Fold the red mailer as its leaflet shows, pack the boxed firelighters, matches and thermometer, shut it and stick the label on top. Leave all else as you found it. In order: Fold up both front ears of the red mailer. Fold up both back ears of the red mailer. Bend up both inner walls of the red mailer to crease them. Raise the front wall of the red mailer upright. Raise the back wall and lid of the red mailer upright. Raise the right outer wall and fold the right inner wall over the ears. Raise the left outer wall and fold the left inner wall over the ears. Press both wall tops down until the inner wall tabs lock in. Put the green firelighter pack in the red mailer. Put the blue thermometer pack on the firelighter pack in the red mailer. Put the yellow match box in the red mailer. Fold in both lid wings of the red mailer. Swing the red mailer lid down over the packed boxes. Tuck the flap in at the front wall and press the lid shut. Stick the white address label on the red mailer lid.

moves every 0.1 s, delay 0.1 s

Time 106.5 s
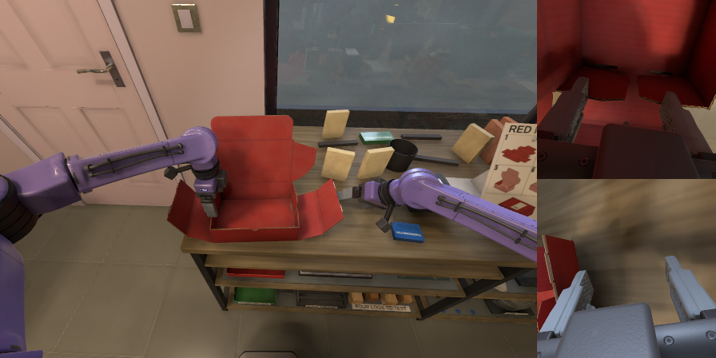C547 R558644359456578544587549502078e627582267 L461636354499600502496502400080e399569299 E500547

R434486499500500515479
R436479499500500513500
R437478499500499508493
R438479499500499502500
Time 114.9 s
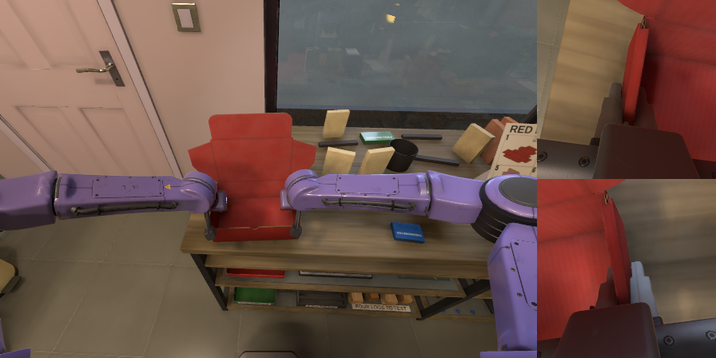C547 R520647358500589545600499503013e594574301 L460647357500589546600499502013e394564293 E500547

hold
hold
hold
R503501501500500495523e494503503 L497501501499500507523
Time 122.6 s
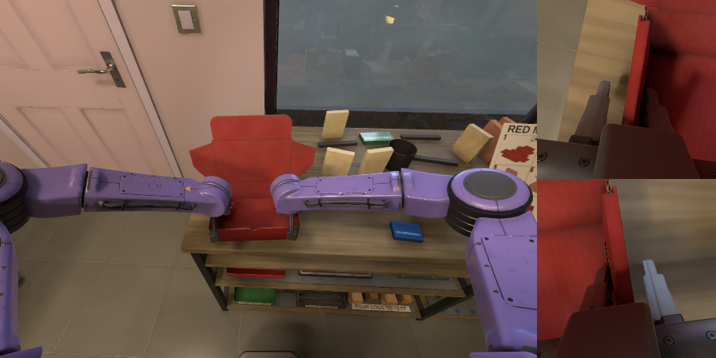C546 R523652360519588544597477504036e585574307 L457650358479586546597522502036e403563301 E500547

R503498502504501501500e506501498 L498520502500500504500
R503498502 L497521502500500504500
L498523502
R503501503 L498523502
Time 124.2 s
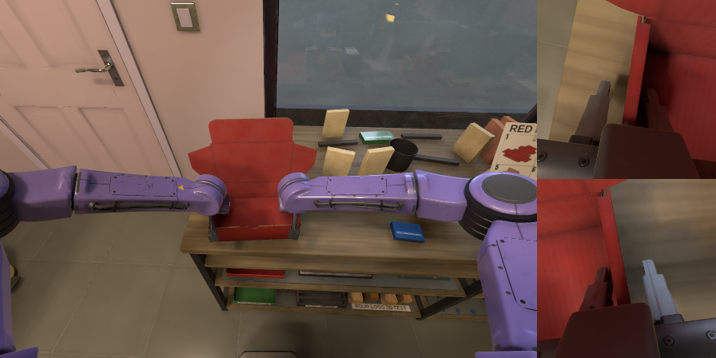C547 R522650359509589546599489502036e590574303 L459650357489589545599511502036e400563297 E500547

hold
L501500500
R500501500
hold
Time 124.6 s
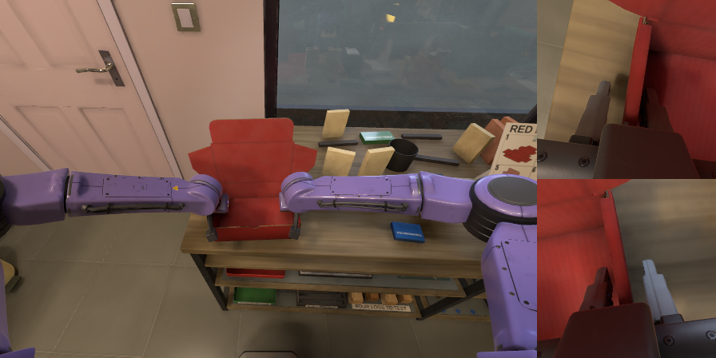C547 R521650359505589546600493502036e592574303 L459650357493589546600507502036e397564296 E500547

hold
hold
R501502499 L500502500
hold
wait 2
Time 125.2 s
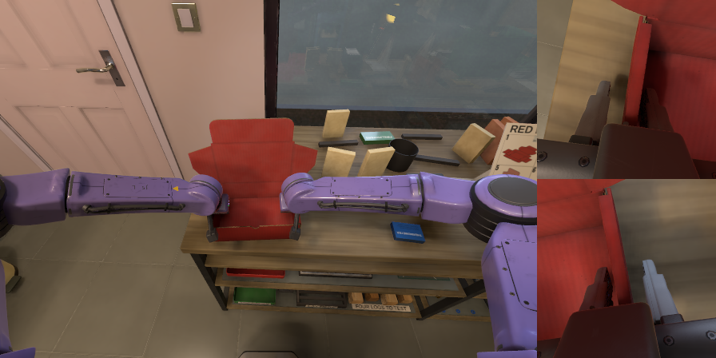C547 R521650358505589546600493502036e592575303 L459650357493589546600507502036e397564296 E500547

R500488500500500504500 L501488499500500496500
R500475500500500507500 L501475499500500493500e486495488
R500458498500500507500e517485491 L500458497500500493500e483488483
R500448494e514479491 L500448494e485483482
R500440490e510473491 L500440491e488477482
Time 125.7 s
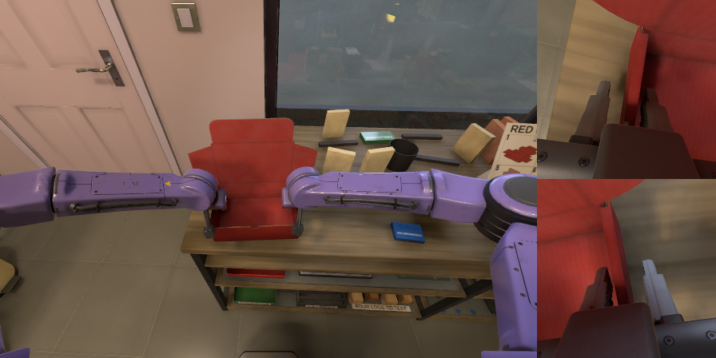C547 R521642358499589546600500502036e597570300 L459641357499589546600501502036e392560291 E500547

R502439486499500500500e509470490 L500439485499500500500e490475481
R511449477494500500500e515474486 L497446472492500500500e489476479
R522462467489501500500e521479481 L493457457484501500500e488480477
R534470456483501499500e529483475 L489462442476501500500e487482475
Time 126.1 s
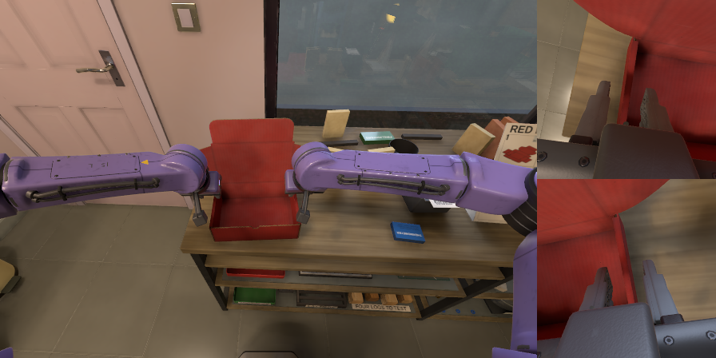C547 R523623353499590543600500502036e602562295 L459622351499591542600500502036e389553284 E500547

R541472448479501499500e533485469 L487463432471502500500e487483474
R545471443476501499500e534487465 L487463431470502500500e489484476
R545471441476502499500e532489464 L489467437472502500500e492486479
R542473445477502499500 L493478457481501500500e496491487
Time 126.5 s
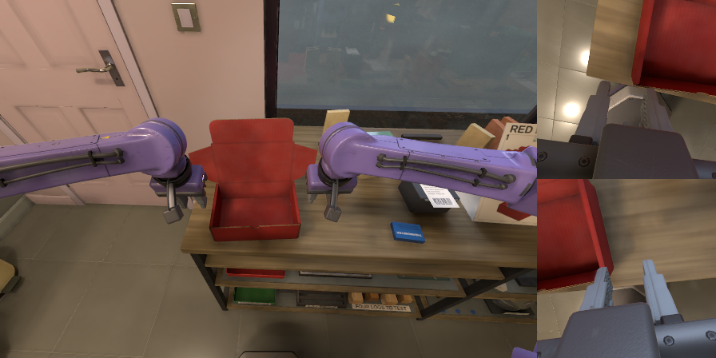C547 R534614338499597525600500501036e610558287 L455611332500598517600500500036e385549277 E500547

R537477453480501499500 L496489478
R525485469486501500500
R513493484492500500500 L499500499498500501500
hold
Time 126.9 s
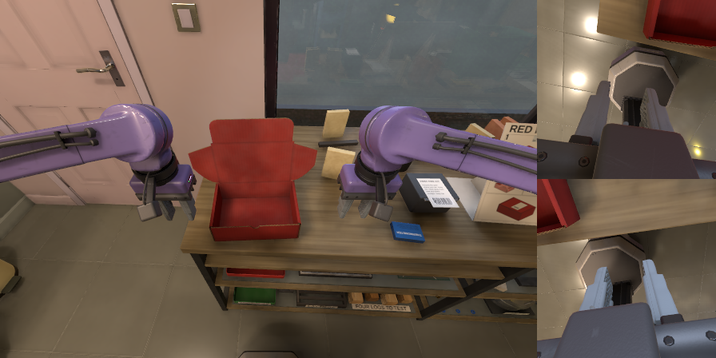C547 R547606322499600502600501500036e619556276 L453605321501600501600499499036e383546274 E500547

hold
hold
hold
hold
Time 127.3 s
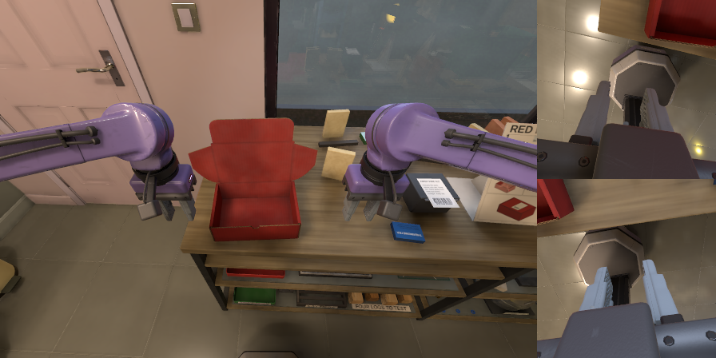C547 R548606321500600500600500500036e619555276 L453605321500600501600500499036e384546274 E500547

hold
hold
R500499500
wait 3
B499500499
B493500490
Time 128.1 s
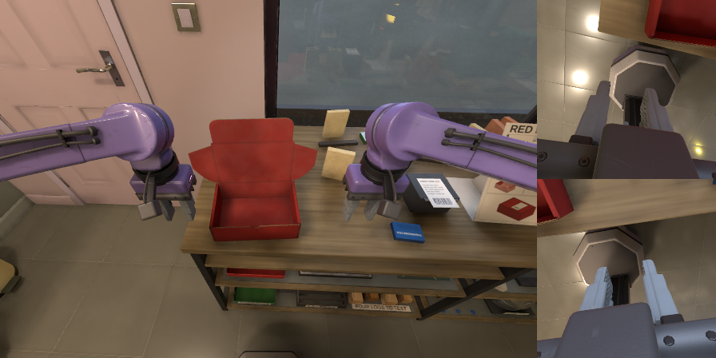C547 R548605321500600500600500500036e619555276 L453605321500600501600500499036e384546274 E500547

R500500500 B481500475
R501500498 L501499498 B467501456
B455502441
R503498495501501500500 L503497495 B448503432
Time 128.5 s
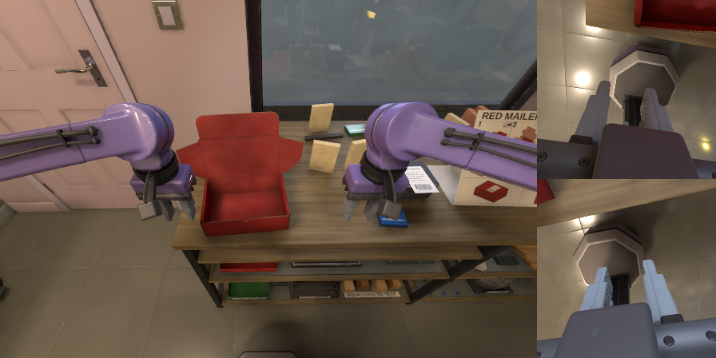C547 R548606321500600500600500500036e619555275 L453606321500600500600500499036e384546273 E500547

B446503430
B449503433
B456503442
B466502456
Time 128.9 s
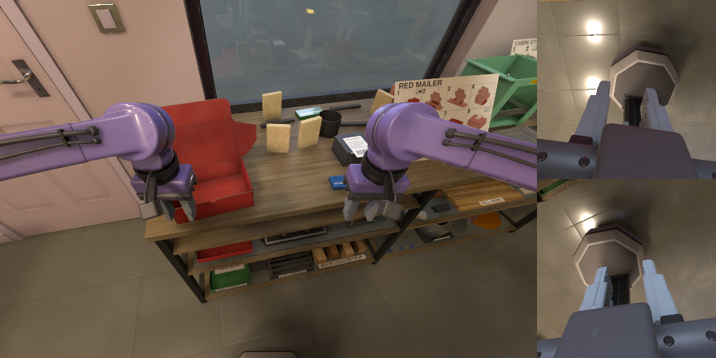C547 R548605321500600501600500499036e619555276 L453605322500600501600500499036e384546275 E500547

L499501502 B479501475
R498501503 B491501489
L497502503 B495501484
L498502503 B493501467
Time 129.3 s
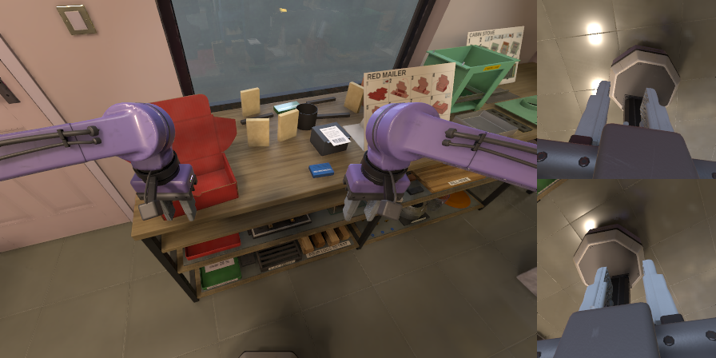C547 R548605321500600500600500499036e619555276 L453605321500600501600500499036e384546274 E500547

R501500499 B488501451
B486501447
B487501455
B492501471
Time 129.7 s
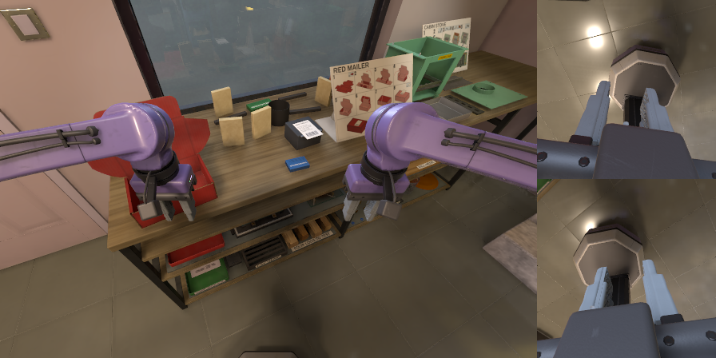C547 R548605321499600501600501499036e618555276 L453605322499600501600501499036e383546275 E500547

B499501488
R497501503 B508501493
B518500486
B528500473
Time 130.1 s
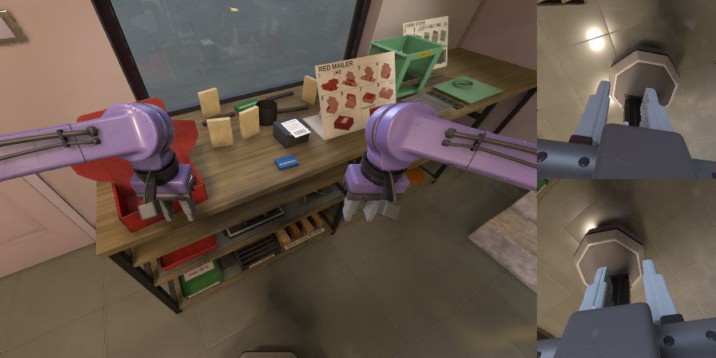C547 R548605321500600501600500499036e619555276 L453605322500600501600500499036e384546275 E500547

B537499462
B546498454
R501501502 B553498446
L501501502 B560497442
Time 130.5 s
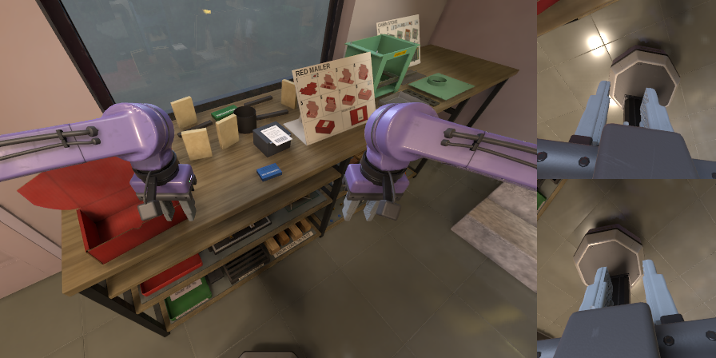C547 R548605321500600500600500499036e619555276 L453605322500600501600500499036e384546275 E500547

B565496437
B569495433
B571495432
R502500500 L501499500500501500500 B573495432
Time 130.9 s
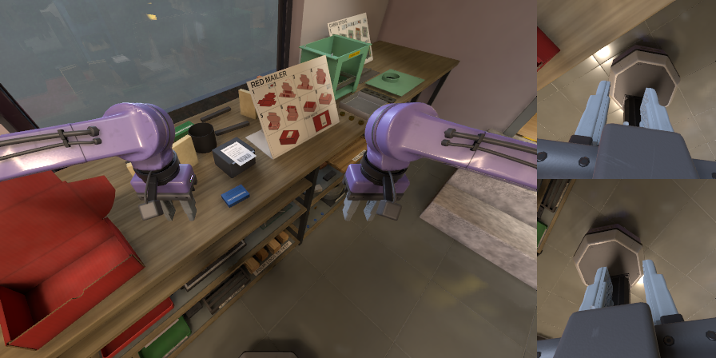C547 R548605321500600500600500499036e619555275 L454606322500600501600500499036e384546274 E500547

R501500499 B573495433
B571495434
L501500500 B568495438
B563496443
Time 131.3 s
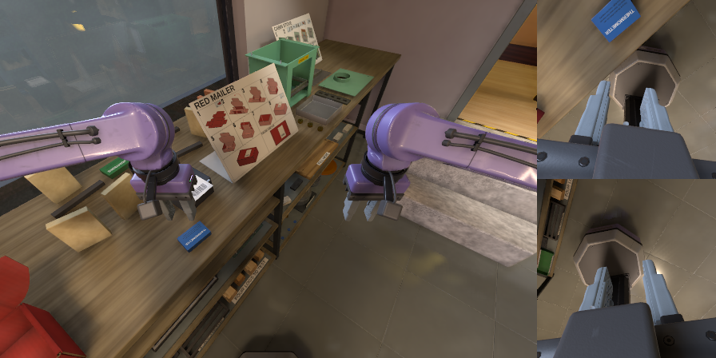C547 R548606321500600500600500499036e619555275 L454605321500600500600500498036e384546274 E500547

B557497449
B550497455
B543498462
B534498471
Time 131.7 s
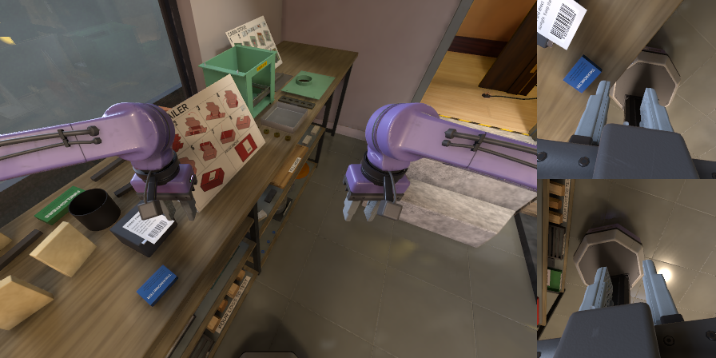C547 R548606321500600500600500499036e619555275 L453606321500600500600500498036e384546274 E500547

R499499499 L499499498 B524499480
B514499488
R498498498500499500500 L498499496500499500500
hold
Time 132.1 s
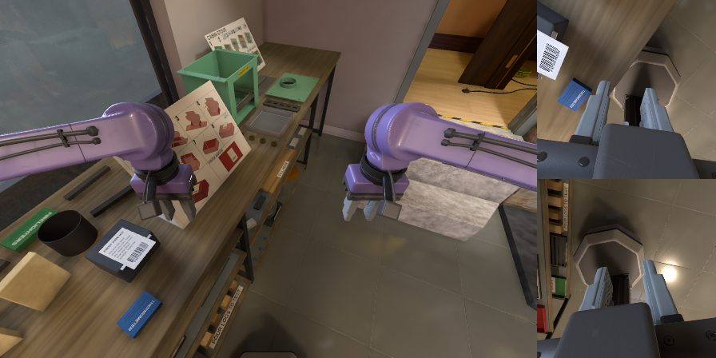C547 R548606321500600500600500499036e619555275 L453606321500600500600500498036e384546274 E500547

hold
hold
hold
hold
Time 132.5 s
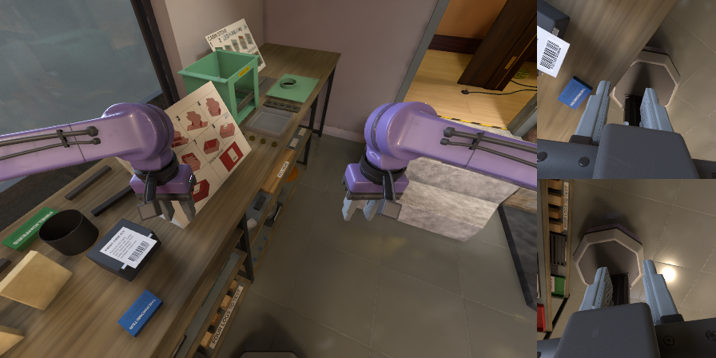C547 R548605321500600500600500500036e618555276 L453606321500600500600500499036e384546274 E500547

L500499500
hold
hold
hold
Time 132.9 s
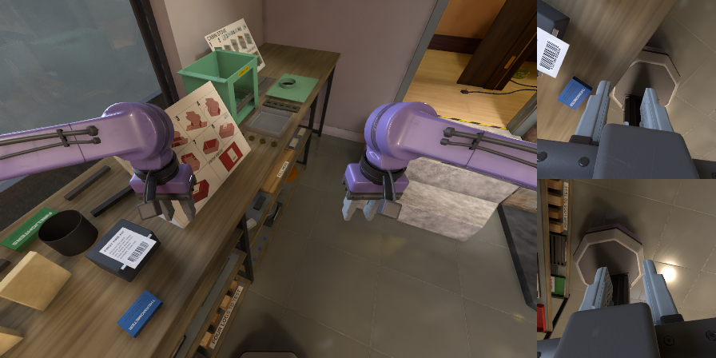C547 R548605321500600500600500500036e619555276 L453605321500600500600500499036e384546274 E500547

B500500500
E514498
E541494
E576490
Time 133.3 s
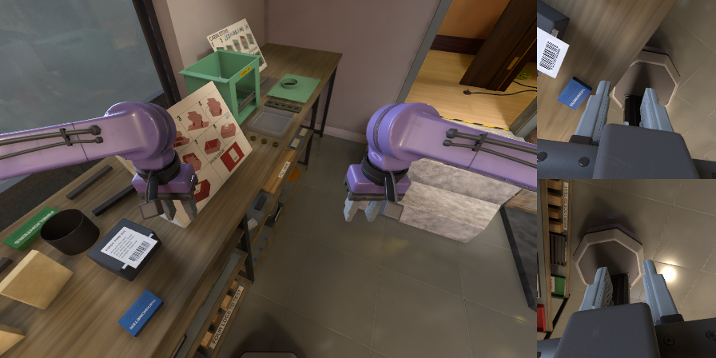C546 R552605319500600500600500495036e621555270 L457605323500600500600500494036e386546280 E503547

E603486
E614484
E604485
E576489
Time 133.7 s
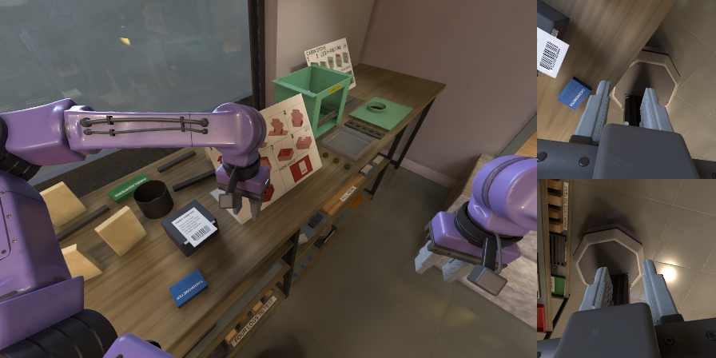C543 R583607288500600500589500454036e625556216 L499607332500600500588500453036e416547322 E527543

hold
hold
hold
hold
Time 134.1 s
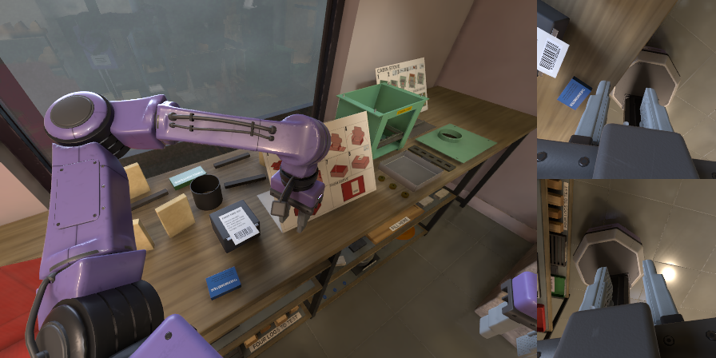C542 R591607275500600500581500441036e622557197 L514607331500600500580500441036e431547333 E536542

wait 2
L497500502
L485502512500501500500
L469504525501503501500
L453507538501504501500
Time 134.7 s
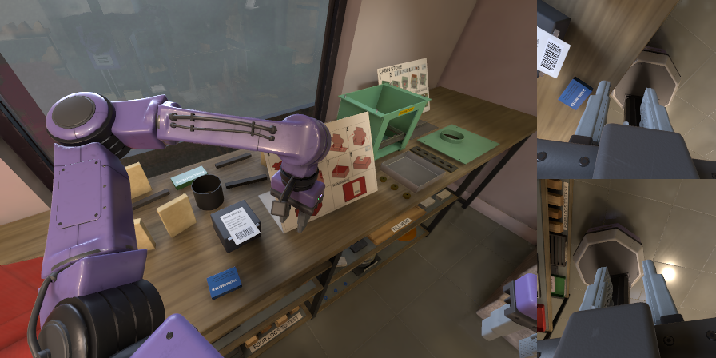C542 R591607275500600500581500441036e622557197 L513607332500600500580500440036e429548333 E536542

L442509546501505501500e451539489
L437509550501505501500
L434510552501505502540
L434510552501506502540
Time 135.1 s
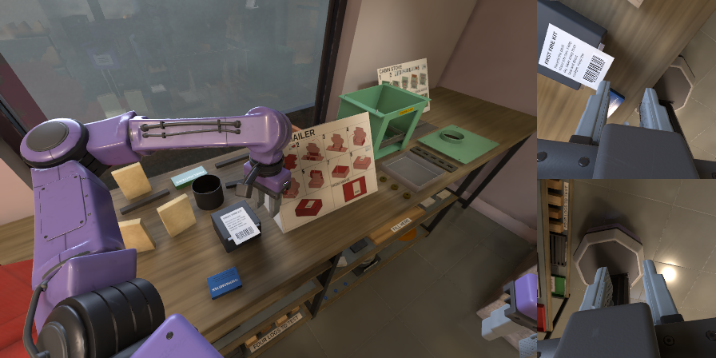C542 R591607275500600500581500441036e622557197 L497610346500600501577501436036e414559330 E536542

L434510552502506502536
L434510552502506502500
L433509553502505502500
L433510553501505502500
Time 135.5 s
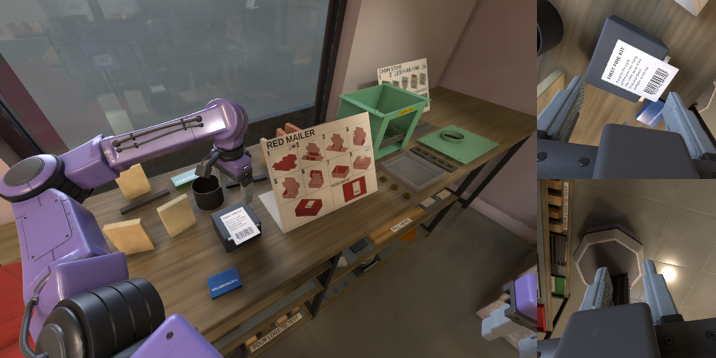C542 R591607275500600500581500441036e622557197 L472613365499600503572503431087e401574322 E536542

L433510553501505502500
L433510553502506502500
L433509553502506503500
L433509553502506502500
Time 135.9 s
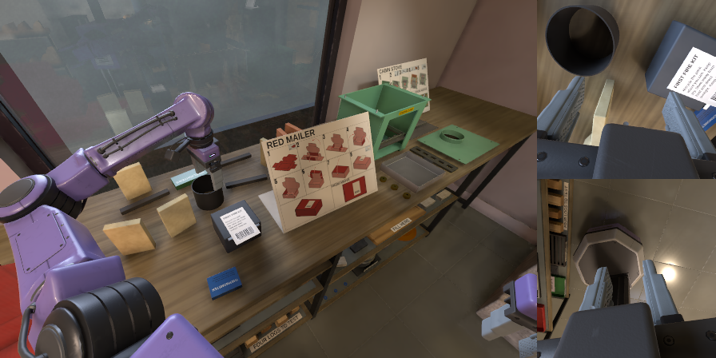C542 R591607275500600500581500441036e622557197 L450616383498600504568504426087e398579319 E536542

L434509553502505502500
L434509553502505502500
L436509551502505502500
L440508548502505502500
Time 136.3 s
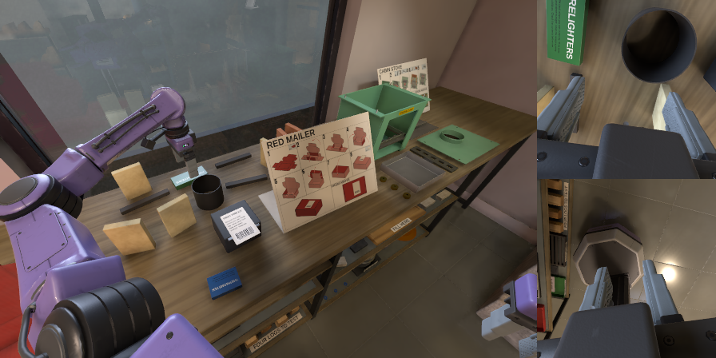C542 R591607275500600500581500441036e622557197 L429620400497600505563506422087e400576321 E536542

L448506542503505502500
L465503529
hold
L494499505
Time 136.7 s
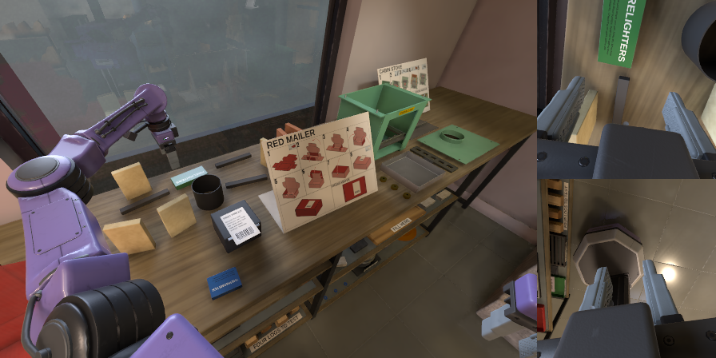C542 R591607275500600500581500441036e622557197 L414622412496600506559507420087e405571326 E536542

hold
hold
hold
hold
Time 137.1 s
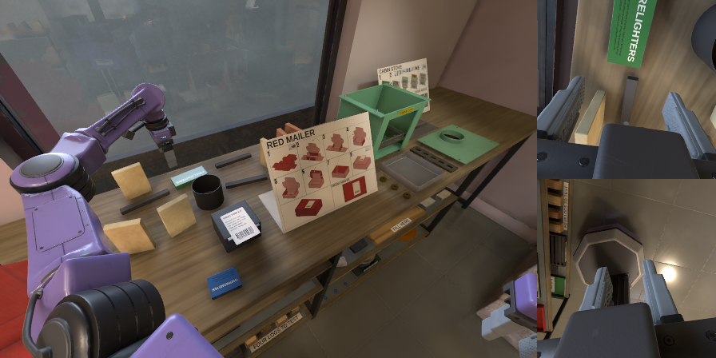C542 R591607275500600500581500441036e622557197 L412622414495600507559509420087e406571326 E536542

hold
L500499501
hold
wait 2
L507514507
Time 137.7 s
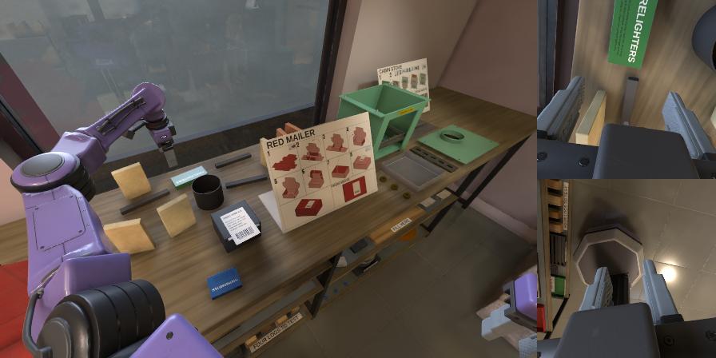C542 R591607275500600500581500441036e622557197 L412622414495600507559509419087e406571326 E536542

L515529514
L522546523
L525556526e541509530
L520561524e541518527
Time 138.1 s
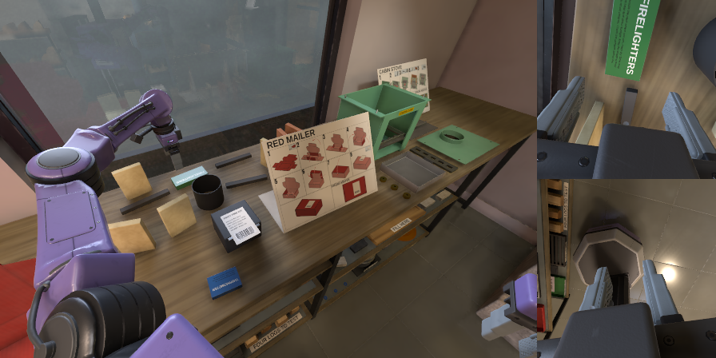C542 R591607275500600500581500441036e622557197 L416629418495600507559509419087e411570330 E536542

L513560518
L506552511
L501542506501500500497
L500526503500500500496
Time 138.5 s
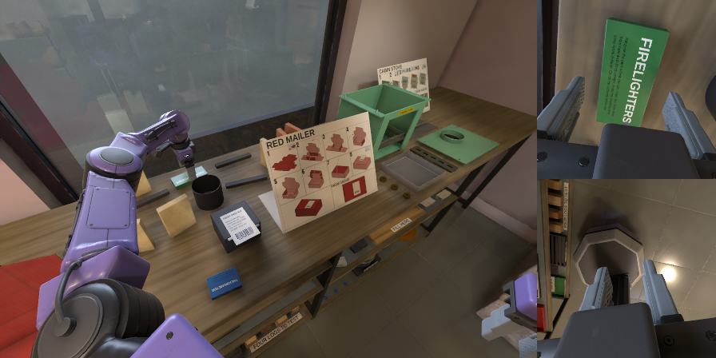C542 R591607275500600500581500441036e622557197 L421651424495600507559509419084e426578339 E536542

L500512501500500500497
hold
L500500500501500500497
hold
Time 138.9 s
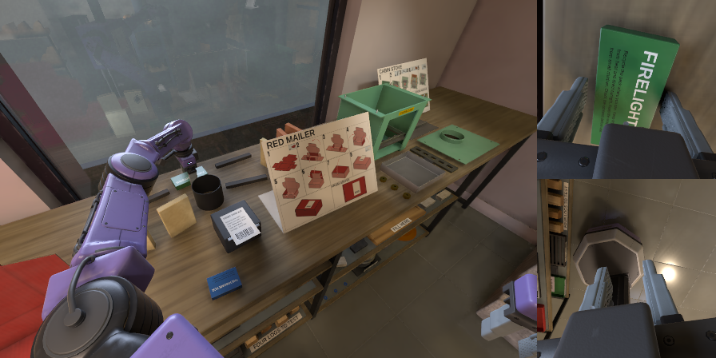C542 R591607275500600500581500441036e622557197 L421656425495600507559508419081e428580340 E536542

L500500500500500500497
hold
L501500500500500500497
hold
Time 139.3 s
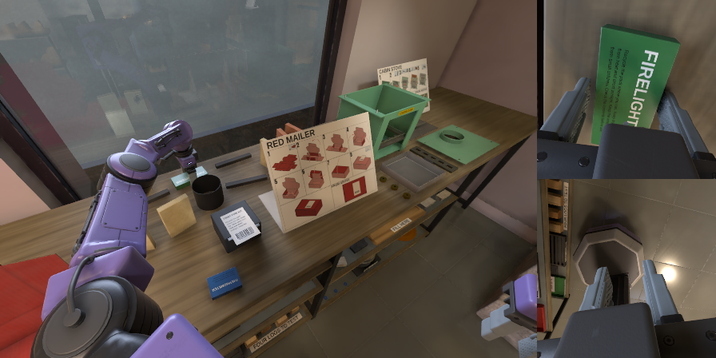C542 R591607275500600500581500441036e622557197 L421656425495600507559509420072e428580340 E536542

L500499500500500500497
hold
L500499500500500500497
hold
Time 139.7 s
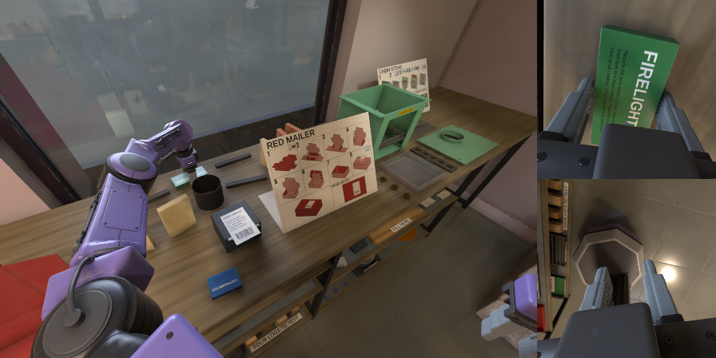C542 R591607275500600500581500441036e622557197 L421655425495600507559509420069e428580340 E536542

L500500500500500500497
hold
L500500500500500500497
hold
